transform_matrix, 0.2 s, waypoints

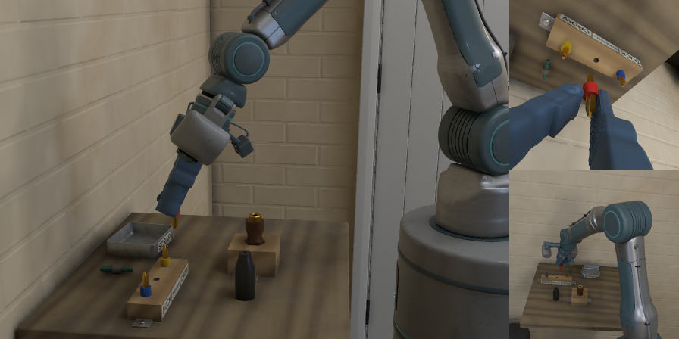R 422 455 140, 30 35 -89, -57 81 12, 14. Camera -118 1258 449, 43 -87 -25, -90 -44 0
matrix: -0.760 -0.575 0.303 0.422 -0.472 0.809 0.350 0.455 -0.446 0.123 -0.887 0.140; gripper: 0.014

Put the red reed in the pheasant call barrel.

matrix: -0.777 -0.545 0.314 0.393 -0.443 0.828 0.343 0.395 -0.447 0.127 -0.885 0.151; gripper: 0.009
